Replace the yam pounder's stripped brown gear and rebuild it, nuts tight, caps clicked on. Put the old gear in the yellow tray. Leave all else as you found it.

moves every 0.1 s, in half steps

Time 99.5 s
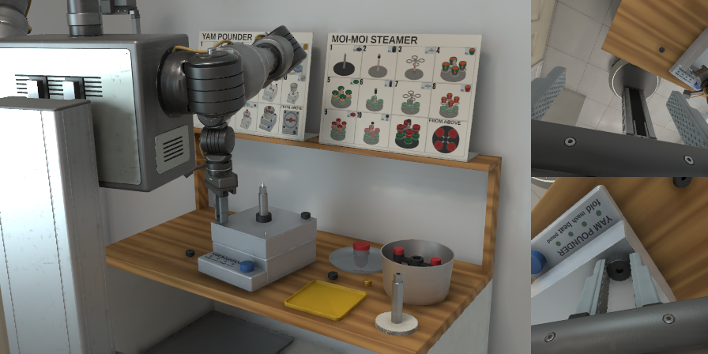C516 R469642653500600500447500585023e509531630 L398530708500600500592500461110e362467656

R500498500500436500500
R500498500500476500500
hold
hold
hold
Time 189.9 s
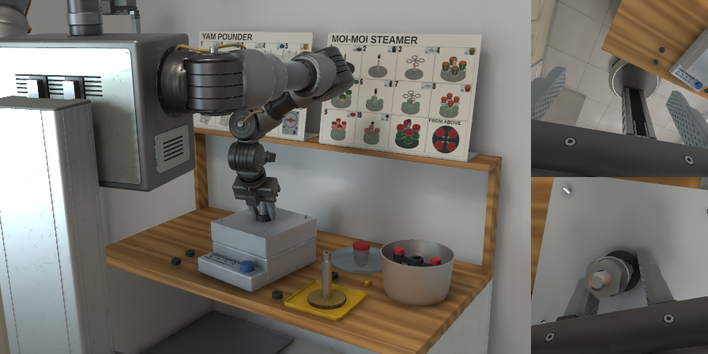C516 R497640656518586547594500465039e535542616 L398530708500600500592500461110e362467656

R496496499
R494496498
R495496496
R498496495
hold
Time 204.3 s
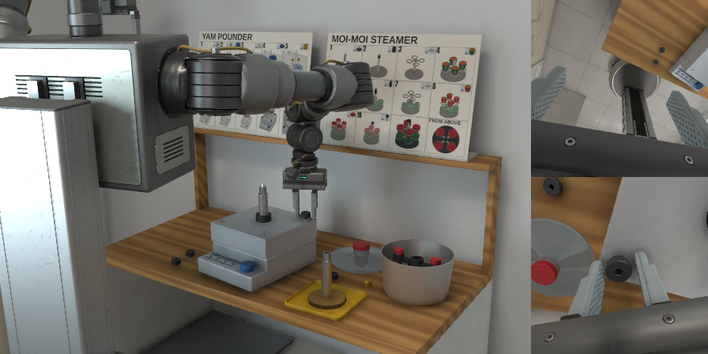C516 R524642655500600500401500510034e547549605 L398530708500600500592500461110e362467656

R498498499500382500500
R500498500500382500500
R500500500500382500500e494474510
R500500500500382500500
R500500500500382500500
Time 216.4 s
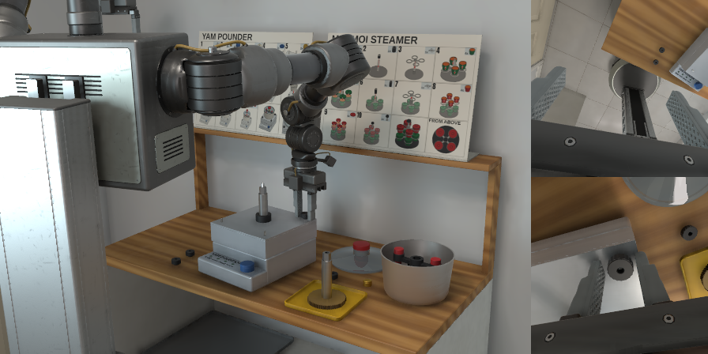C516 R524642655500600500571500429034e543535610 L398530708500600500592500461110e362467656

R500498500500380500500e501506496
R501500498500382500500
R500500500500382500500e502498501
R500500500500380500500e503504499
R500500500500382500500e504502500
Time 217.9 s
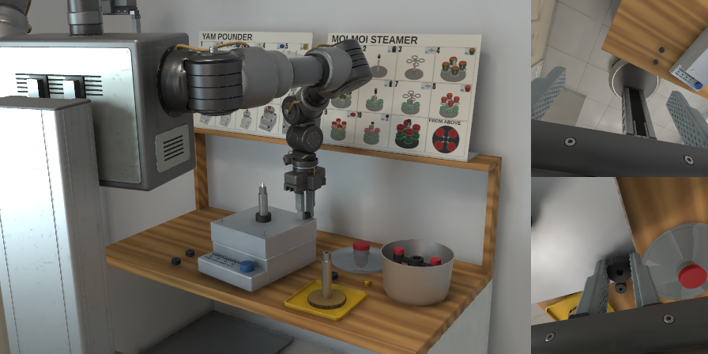C516 R525642655500600500581500558024e545539608 L398530708500600500592500461110e362467657

R498500499500620500500
R499500497500618500500
R496500499500620500500
R496500499500620500500
R496500499500620500500e502520494
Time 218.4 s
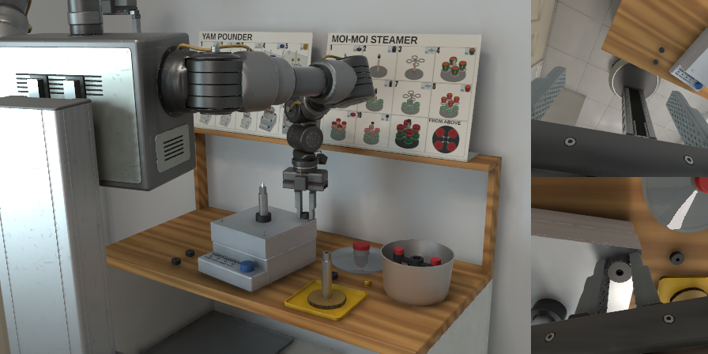C516 R525642655500600500588500452024e547546605 L398530708500600500592500461110e362467656

R496500499500618500500
R496500499500618500500
R496500499500618500500e501508498
R496500499500620500500e501498498
R496500500500620500500e497498503
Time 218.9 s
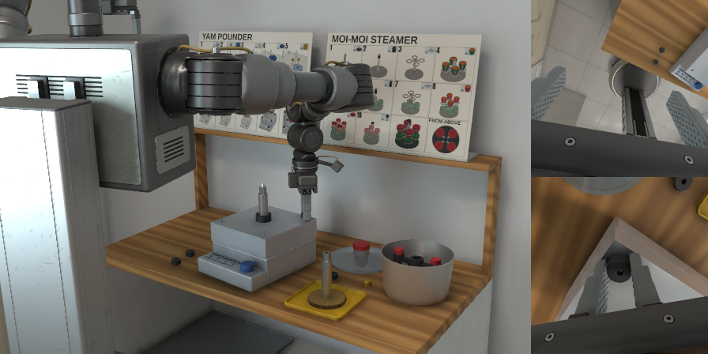C516 R525642655500600500495500400024e547549605 L398530708500600500592500461110e362467656

R496500500500618500500e498504499
R496500500502618501500e503500499
R496500500502618501500e503500499
R496500500500614500500e501496498
R495500502500602500500
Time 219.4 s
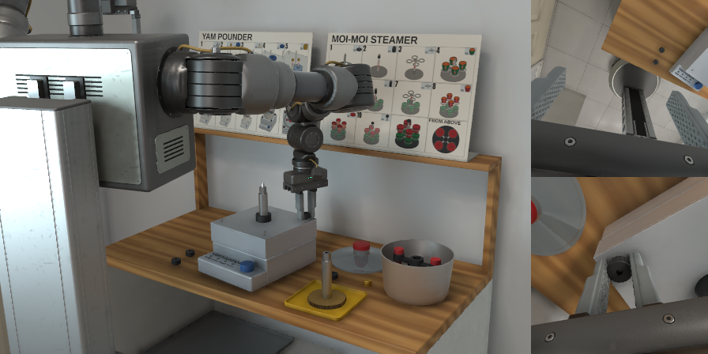C516 R525642655500600500409500459024e547549605 L398530708500600500592500461110e362467656

R497500503500588500500e497504501
R497500501502576501500e499498502
R497500501502562501500
R497500501500546500500
R497500501500534500500
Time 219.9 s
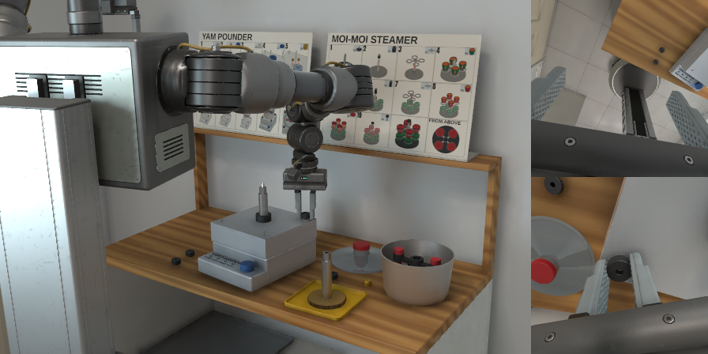C516 R525642655500600500402500521024e547550604 L398530708500600500592500461110e362466657

hold
R497500501500508500500
hold
hold
R497500501500502500523
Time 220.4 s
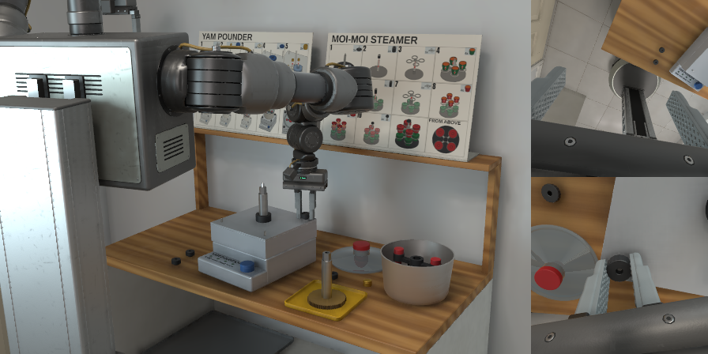C516 R525642655500600500404500529024e547551604 L398530708500600500592500461110e362466657

hold
hold
hold
R498500499500500500500
hold
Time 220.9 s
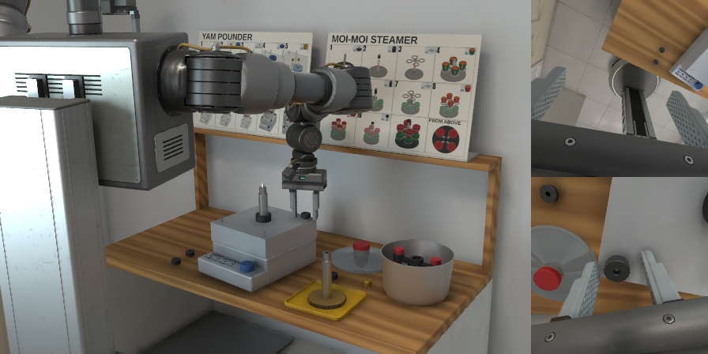C516 R524642655500600500404500530047e547551604 L398530708500600500592500461110e362466657

hold
hold
hold
R501484498
R500466500500498500504e506464502
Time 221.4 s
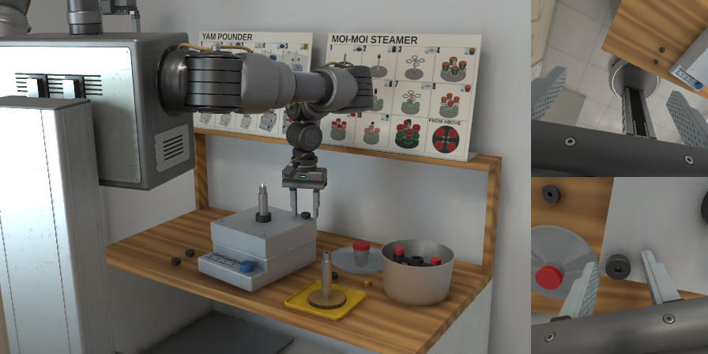C516 R524640655500600500404500530047e547550604 L398530708500600500592500461110e362466657

R497446501500486500500e505438504
R491428501500470500500e500414506
R468410500500448500500e491402512
R439402502500428500500e475398520
R411416501498418499500e458412531
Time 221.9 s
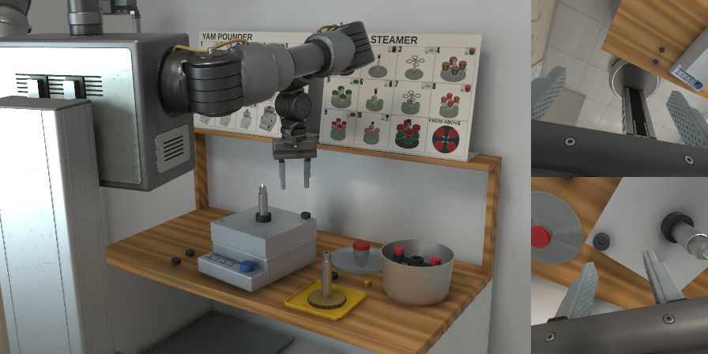C516 R515618656500600501401500484051e545528607 L398530708500600500592500461110e362467657

R386436504497412501500e442434542
R376474504497412501500e432468551
R370504507500412500500
R376538504500416500500
R380560504499416502500
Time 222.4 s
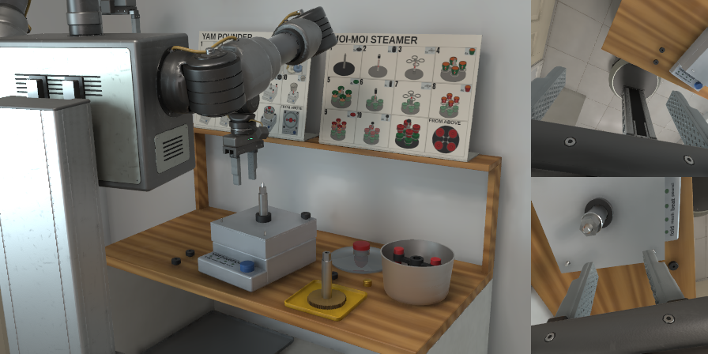C516 R482618656501600500444500417051e526520621 L398530708500600500592500461110e362467656

R386572504499416502500
R392576502500416500500
R396582502502418501500
R400588503502418501500
R409596502500416500500
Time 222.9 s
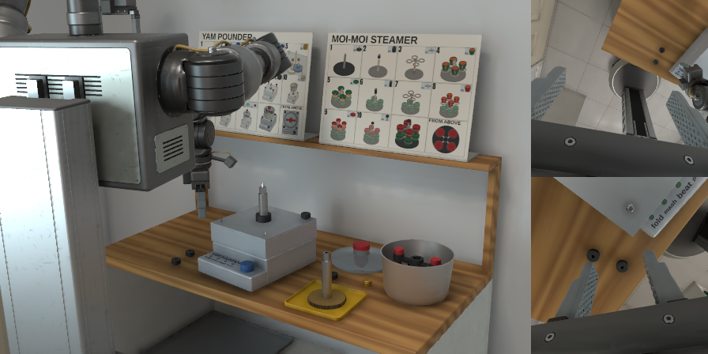C516 R456638657500600500512500401051e500535633 L398530708500600500592500461110e362467656

R417600503500418500500e409582513
R428594503502424501500e428596502
R441582502502436501500e445594491
R459560501502454501500e461572489
R478538500502472501500e478546491
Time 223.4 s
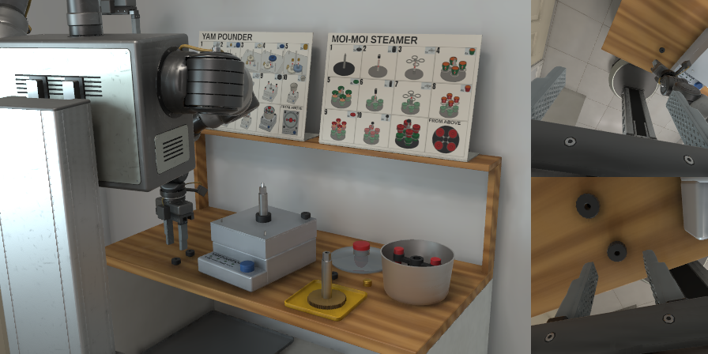C516 R436662658500600499571500430051e481557633 L398530708500600500592500461110e362467656

R491518501502486501500e491524494
hold
R502500501
hold
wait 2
R500508500
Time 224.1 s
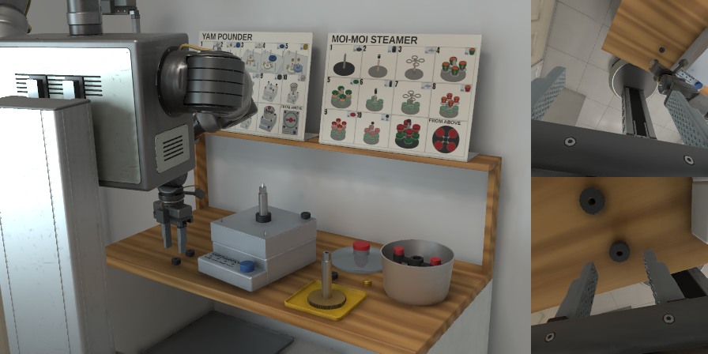C516 R436664658500600500574500432051e480560632 L398530708500600500592500461110e362467657

R502520501e498524495
R502534501e496538490
R502542501e493548484
R500536500e493540486
R503526499500500500460e496528490
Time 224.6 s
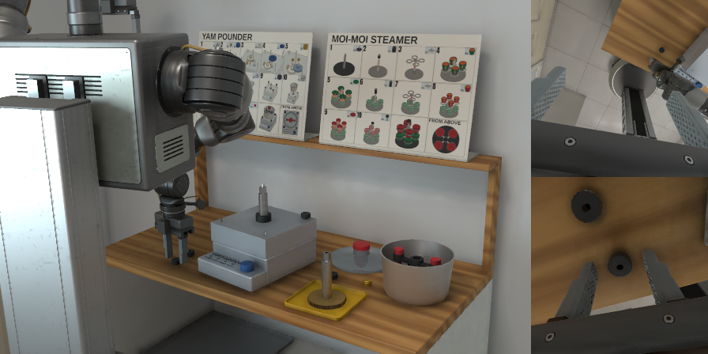C516 R436672658500600500574500432051e479569629 L398530708500600500592500461110e362467656

R500512500500500500460
R500504500500502500460
R498500499500500500460
R500498500500500500465
hold
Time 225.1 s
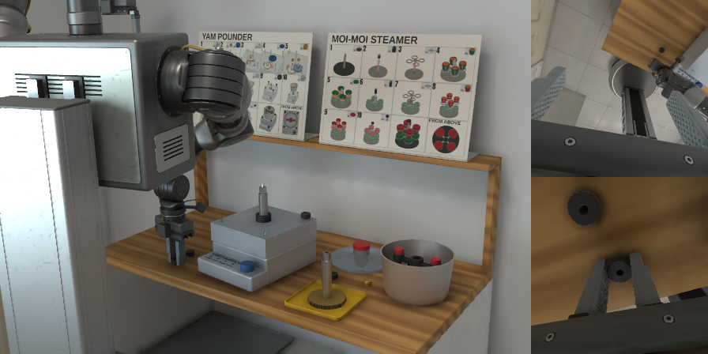C516 R436674658500600500573500432024e478571629 L398530708500600500592500461110e362467657

hold
R501500498
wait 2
R500500500
R500498500500498500500
R501494498500490500500e506502500
R504486500500478500500e513498501
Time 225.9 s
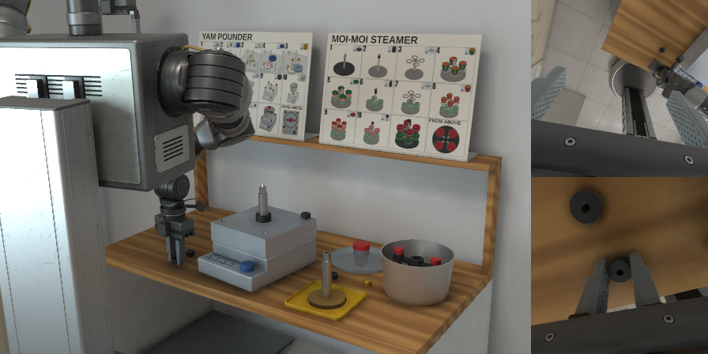C516 R436673658500600500577500436024e479571629 L398530708500600500592500461110e362467656

R507472499500456500500e519482506
R511456500502434501500e519460516
R516448498500418500500e522438520
R521442496500406500500e527432519
R524440494500400500500e534446511
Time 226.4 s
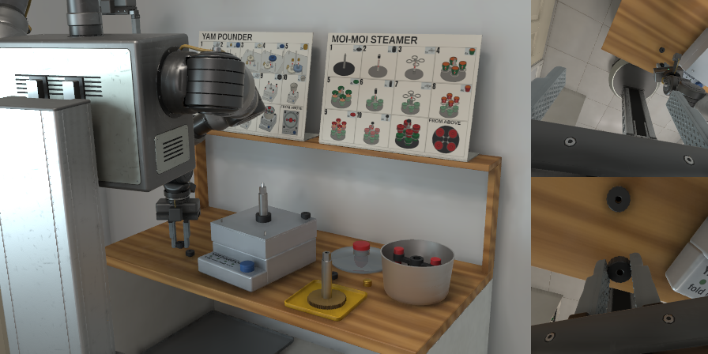C516 R440660658500600501600500503024e485559632 L398530708500600500592500461110e362467656

R528442494498398499500
R534446496498400499500
R536446495500400500500
R539446494500400500500
R538448491498400499500
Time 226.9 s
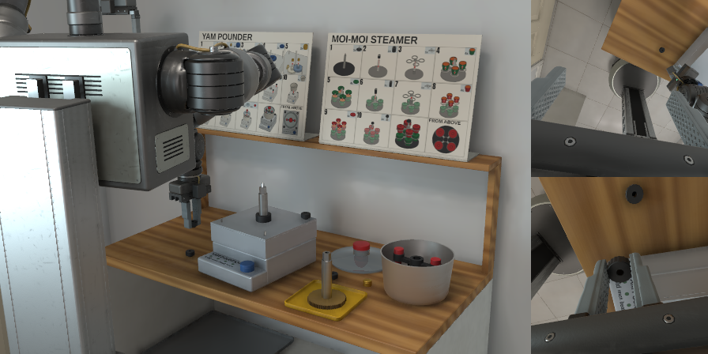C516 R450645656500600501555499583024e494542634 L398530708500600500592500461110e362467657

R542452491498398499500
R544456492497400501500
R550460494499400502500
R552466493500402500500
R549472491500412500500
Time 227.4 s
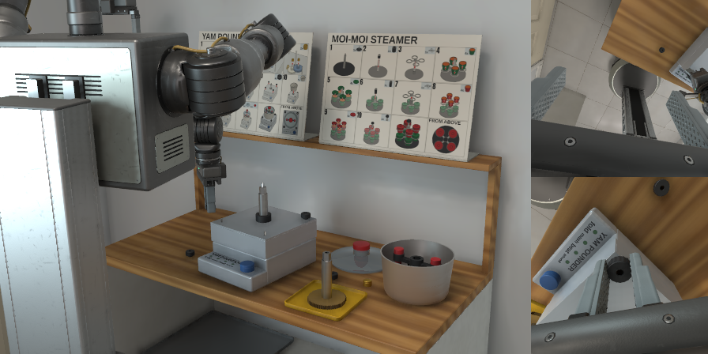C516 R461635654500600501474499597024e503525632 L398530708500600500592500461110e362467657

R544476492498424499500e534472485
R530484495498446499500e530488488
R519490497500466500500e516492493
R509496499500484500500
hold
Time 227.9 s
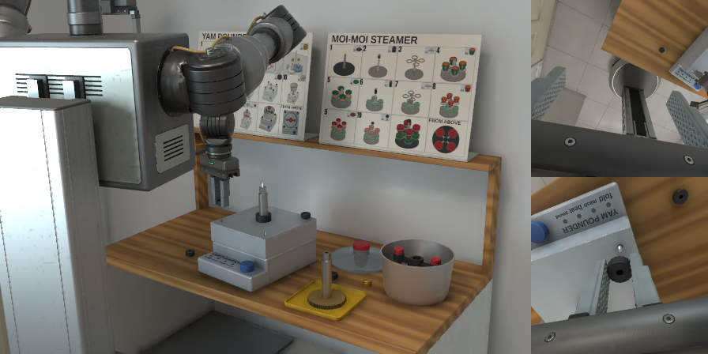C516 R469631653500600500435500576024e509520629 L398530708500600500592500461110e362467656

hold
hold
R498508499
R499518497
R499530497
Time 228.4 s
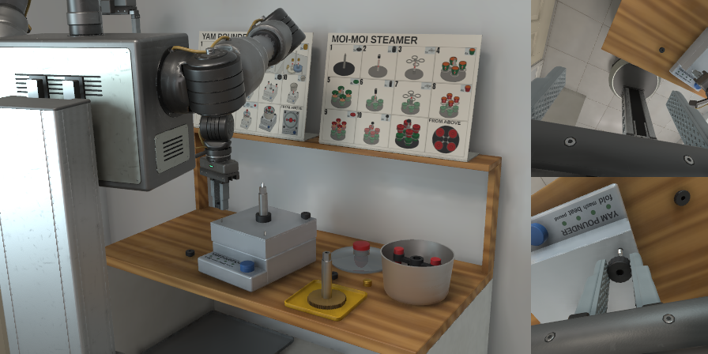C516 R469634653500600500435500576024e508522629 L398530708500600500592500461110e362467656

R498536499
R498532499
R500524500
R500516500
R500512500
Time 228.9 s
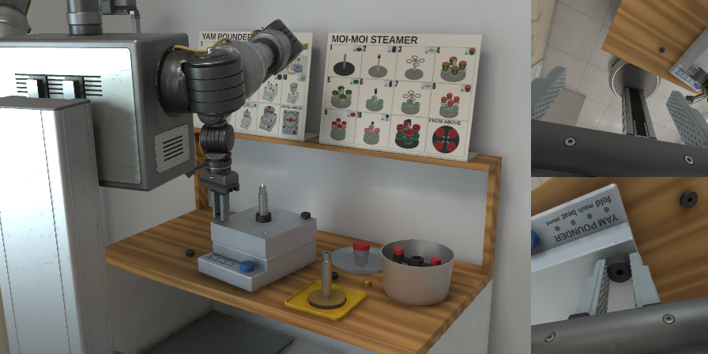C516 R468641653500600500435500576024e507528630 L398530708500600500592500461110e362467656

R500508500
hold
hold
R498500499500546500500
R498500499500592500500
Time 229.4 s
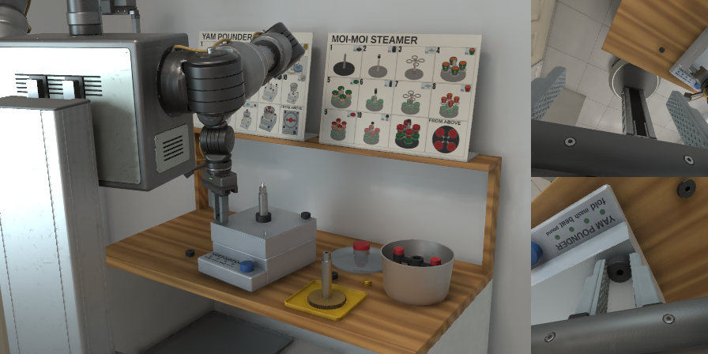C516 R468641653500600500454500589024e508530630 L398530708500600500592500461110e362467656

R498500499500608500500
R501500498500612500500
R499500497500610500500
R499500497500610500500e513522494
R500500496500612500500
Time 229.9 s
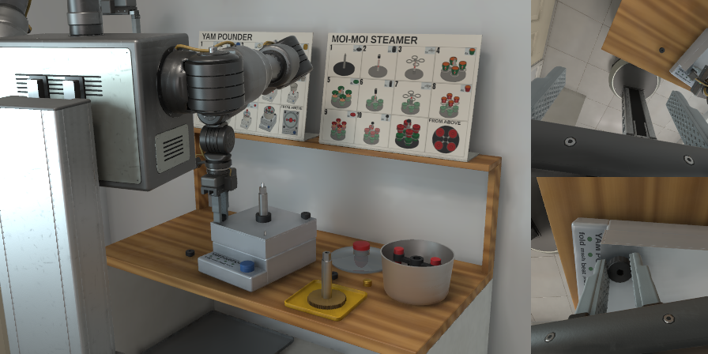C516 R468641653500600500553500585024e513537629 L398530708500600500592500461110e362467656

R500500496500610500500
R500500496500612500500
R498500495500610500500
R498500495500612500500
R498500495500610500500
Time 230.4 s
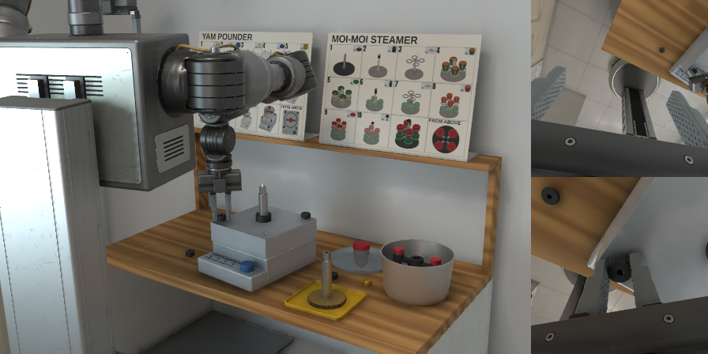C516 R469641654500600500600500497024e516544627 L398530708500600500592500461110e362467656

R496500494500612500500e507524494
R496500494499610502500e503514497
R496500494499610502500e500502500
R494500493499610502500e500502500
R494500493499612502500e497496503
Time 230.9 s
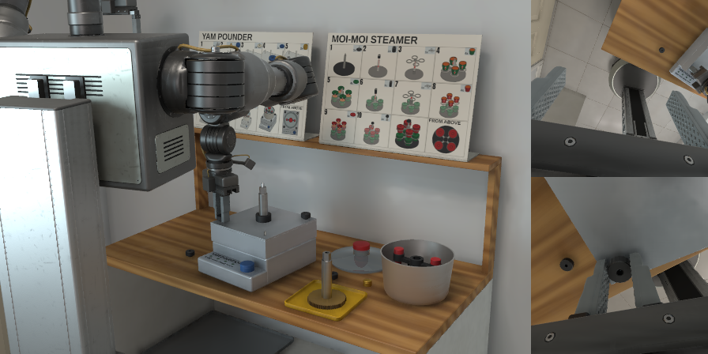C516 R469641653501600500557500418024e517547627 L398530708500600500592500461110e362467656

R493500495499610502500e500502500
R493500495499610502500e500500500
R493500497499610502500e497504501
R493500497502610501500e500500500
R493500497502610501500e500502500
